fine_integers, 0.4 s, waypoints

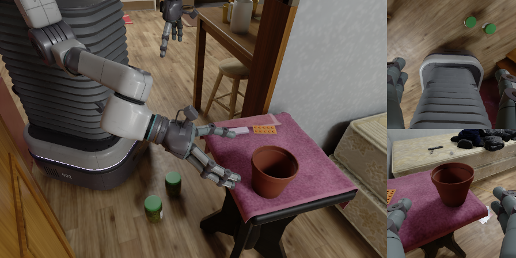R 695 -419 621, 93 16 -32, 17 -98 0, 119, tips 0 -69 145, 12 68 147, -12 68 147. L 409 12 659, -9 0 -100, 0 -100 0, 126, tips 0 75 145, 12 -74 147, -12 -74 147. Camera 705 -813 1012, -18 74 -64, 96 27 5
69454,-41896,62121,-24640,-2127,-17656,11917,0,-6874,14547,1152,6754,14702,-1151,6753,14702,40874,1200,65869,-31351,-3,1345,12610,0,7509,14547,1152,-7401,14657,-1151,-7401,14657

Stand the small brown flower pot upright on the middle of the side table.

69678,-41854,60419,-24495,-2128,-17786,11974,0,-6865,14605,1152,6789,14692,-1152,6789,14692,40465,1271,61330,-31340,-5,2065,12610,0,7509,14547,1151,-7401,14657,-1151,-7401,14657
